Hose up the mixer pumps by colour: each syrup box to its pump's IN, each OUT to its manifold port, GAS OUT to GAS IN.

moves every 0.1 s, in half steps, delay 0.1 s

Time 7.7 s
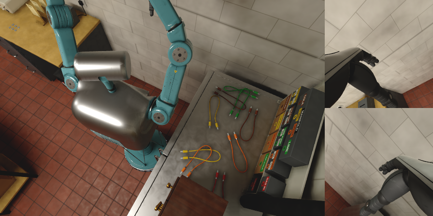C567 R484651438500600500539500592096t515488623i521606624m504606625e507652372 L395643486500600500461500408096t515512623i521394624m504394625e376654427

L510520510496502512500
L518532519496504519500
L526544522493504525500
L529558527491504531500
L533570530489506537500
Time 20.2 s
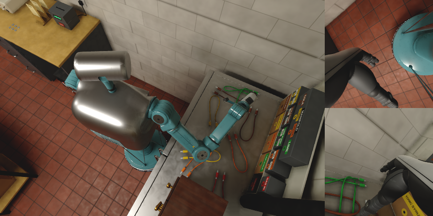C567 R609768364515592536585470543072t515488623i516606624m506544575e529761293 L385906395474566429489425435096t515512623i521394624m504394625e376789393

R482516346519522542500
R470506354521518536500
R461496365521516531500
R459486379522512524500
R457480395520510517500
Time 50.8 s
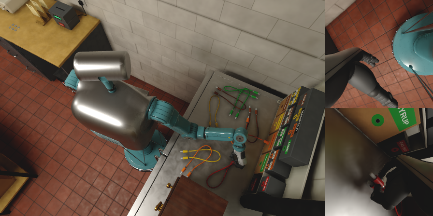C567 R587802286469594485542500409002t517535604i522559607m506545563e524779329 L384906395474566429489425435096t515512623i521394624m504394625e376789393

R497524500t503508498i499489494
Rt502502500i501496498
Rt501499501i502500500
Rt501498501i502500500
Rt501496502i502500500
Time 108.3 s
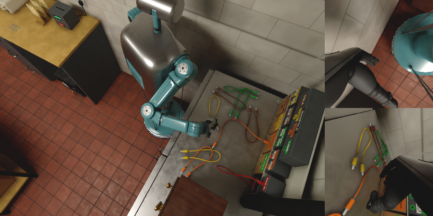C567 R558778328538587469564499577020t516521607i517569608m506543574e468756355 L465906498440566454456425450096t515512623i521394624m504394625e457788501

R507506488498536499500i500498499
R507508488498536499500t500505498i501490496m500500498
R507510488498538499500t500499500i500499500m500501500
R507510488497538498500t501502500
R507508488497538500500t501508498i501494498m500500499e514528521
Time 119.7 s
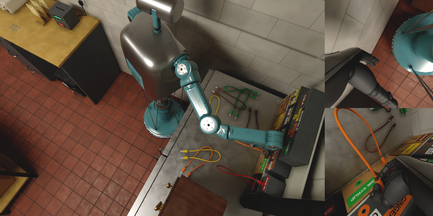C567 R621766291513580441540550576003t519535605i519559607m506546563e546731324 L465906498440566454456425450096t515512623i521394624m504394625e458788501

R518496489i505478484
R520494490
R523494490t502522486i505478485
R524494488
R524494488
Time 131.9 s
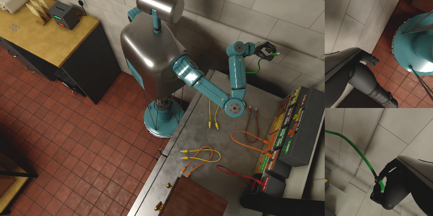C567 R628700403586517451550500587003t518534606i519559608m507545563e576724344 L465906498440566454456425450096t515512623i521394624m504394625e457788501

R483410492489500482500t502508496i501491495
R485412494490500483500t502507497i500492496
R489420494492502487500t502509496i500490495
R495432496494502491500t502511495i501489494
R498454499498500493500t502512494i502488493
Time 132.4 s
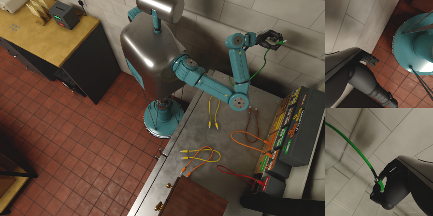C567 R625678402587502450550500587003t518534606i518559608m507545563e583720353 L465906498440566454456425450096t515512623i521394624m504394625e457788501

Rt502514493i503486492
R498496499t502515492i503485491
hold
hold
hold
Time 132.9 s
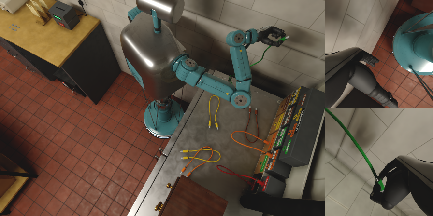C567 R625675401587501450550500587003t518534606i519558608m507545563e583719354 L465906498440566454456425450096t515512623i521394624m504394625e457788501

hold
hold
hold
hold
hold
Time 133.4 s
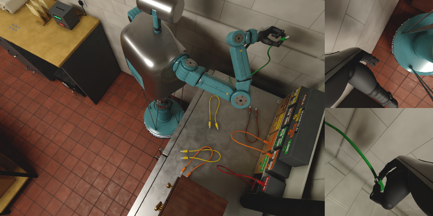C567 R625675401587501450550500587003t518534606i519558608m507545563e583719354 L465906498440566454456425450096t515512623i521394624m504394625e457788501

hold
hold
hold
hold
hold
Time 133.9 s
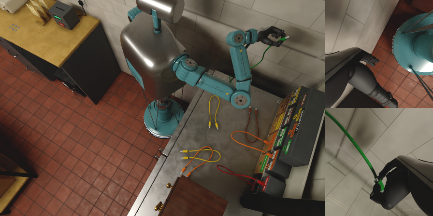C567 R625675401587501450550500587003t518534606i519558608m507545563e583719354 L465906498440566454456425450096t515512623i521394624m504394625e457788501

hold
hold
hold
hold
hold
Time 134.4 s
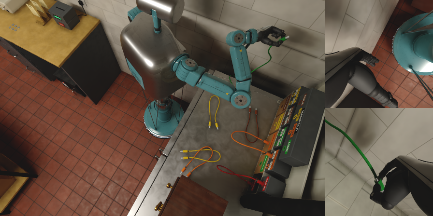C567 R625675401587501450550500587003t518534606i519558608m507545563e583719354 L465906498440566454456425450096t515512623i521394624m504394625e457788501

hold
hold
hold
hold
hold
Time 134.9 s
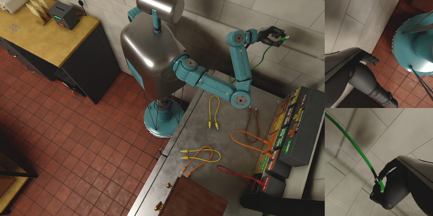C567 R625675401587501450550500587003t518534606i519558608m507545563e583719354 L465906498440566454456425450096t515512623i521394624m504394625e457788501

hold
hold
hold
hold
hold
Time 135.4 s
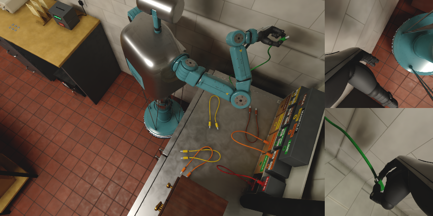C567 R625675401587501450550500587003t518534606i519558608m507545563e583719354 L465906498440566454456425450096t515512623i521394624m504394625e457788501

hold
hold
hold
hold
hold
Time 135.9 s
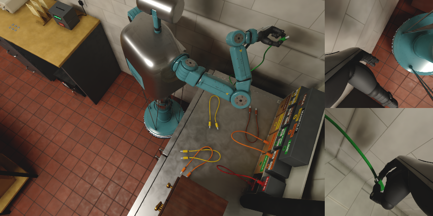C567 R625675401587501450550500587003t518534606i519558608m507545563e583719354 L465906498440566454456425450096t515512623i521394624m504394625e457788501

hold
hold
hold
hold
hold
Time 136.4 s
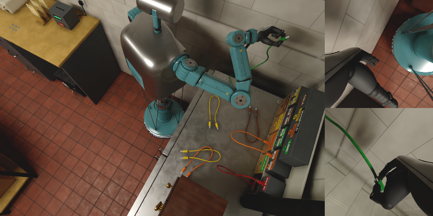C567 R625675401587501450550500587003t518534606i519558608m507545563e583719354 L465906498440566454456425450096t515512623i521394624m504394625e457788501

hold
hold
hold
hold
hold
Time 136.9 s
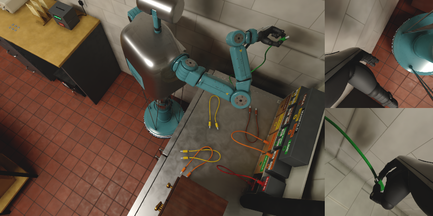C567 R625675401587501450550500587003t518534606i519558608m507545563e583719354 L465906498440566454456425450096t515512623i521394624m504394625e457788501

hold
hold
hold
hold
hold
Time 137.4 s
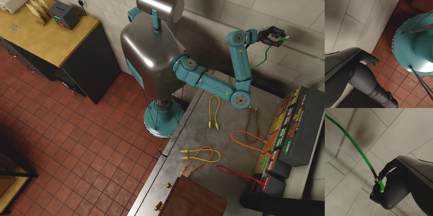C567 R625675401587501450550500587003t518534606i519558608m507545563e583719354 L465906498440566454456425450096t515512623i521394624m504394625e457788501

hold
hold
hold
hold
hold
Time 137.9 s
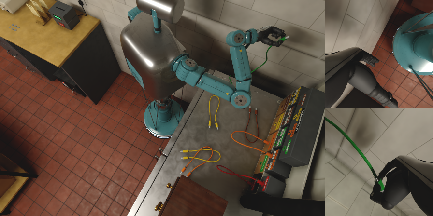C567 R625675401587501450550500587003t518534606i519558608m507545563e583719354 L465906498440566454456425450096t515512623i521394624m504394625e457788501

Rt503515493i502485490
hold
hold
hold
hold
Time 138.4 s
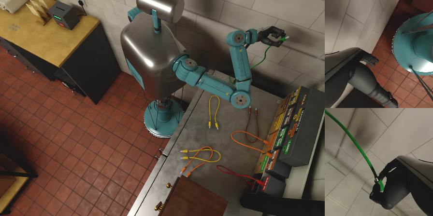C567 R625675401587501450550500587003t519534606i519558608m507545563e583719354 L465906498440566454456425450096t515512623i521394624m504394625e457788501

hold
hold
hold
hold
hold
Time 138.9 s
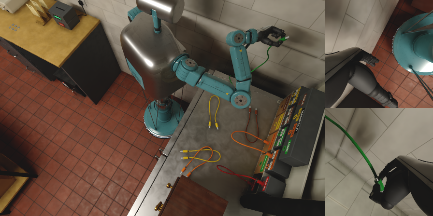C567 R625675401587501450550500587003t519534606i519558608m507545563e583719354 L465906498440566454456425450096t515512623i521394624m504394625e457788501

hold
hold
hold
hold
hold
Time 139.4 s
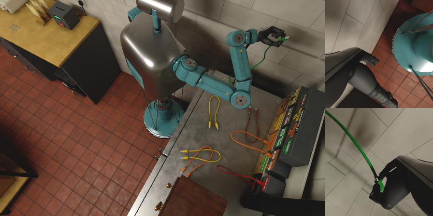C567 R625675401587501450550500587003t519534606i519558608m507545563e583719354 L465906498440566454456425450096t515512623i521394624m504394625e457788501

hold
hold
hold
hold
hold
